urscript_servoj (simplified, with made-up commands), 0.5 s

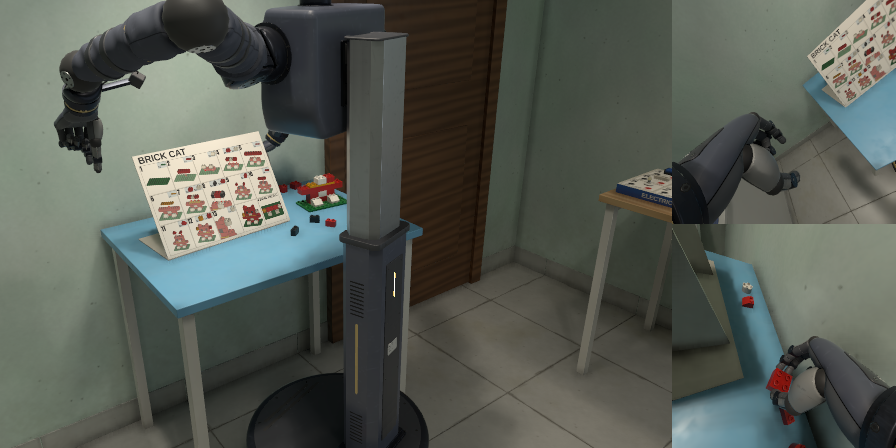R joints 32 51 -54 73 87 -37 -28, 545 -314 77, -8 13 -99, 86 51 0, 27, tips 15 24 124, 24 66 125, 6 66 125, -10 40 59, -21 39 54. L joints 62 129 -77 131 114 -37 -28, 291 449 374, 0 0 -100, -94 34 0, 31, tips 15 -15 124, 15 -78 125, 6 -43 74, -10 -40 66, -21 -40 59. Torso joints 829. Base. Camera -778 1125 722, 52 -76 -39, -82 -57 -1
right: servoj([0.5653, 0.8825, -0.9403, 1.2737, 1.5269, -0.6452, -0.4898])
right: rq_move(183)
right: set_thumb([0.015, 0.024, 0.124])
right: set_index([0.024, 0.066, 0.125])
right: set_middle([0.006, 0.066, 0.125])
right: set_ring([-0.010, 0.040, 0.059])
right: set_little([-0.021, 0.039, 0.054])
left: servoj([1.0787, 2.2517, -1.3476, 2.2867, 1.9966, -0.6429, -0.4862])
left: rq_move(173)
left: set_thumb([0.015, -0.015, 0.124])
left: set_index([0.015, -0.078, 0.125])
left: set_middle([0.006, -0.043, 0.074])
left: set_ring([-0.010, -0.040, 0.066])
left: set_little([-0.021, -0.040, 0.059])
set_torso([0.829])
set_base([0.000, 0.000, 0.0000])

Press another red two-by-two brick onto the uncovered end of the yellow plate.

right: servoj([0.3766, 1.1573, -0.8965, 1.6119, 1.1107, -0.4735, 0.2763])
right: rq_move(222)
right: set_thumb([0.016, 0.035, 0.122])
right: set_index([0.023, 0.059, 0.123])
right: set_middle([0.006, 0.060, 0.123])
right: set_ring([-0.010, 0.041, 0.057])
right: set_little([-0.021, 0.040, 0.052])
left: servoj([1.0788, 2.2517, -1.3492, 2.2862, 1.9960, -0.6418, -0.4873])
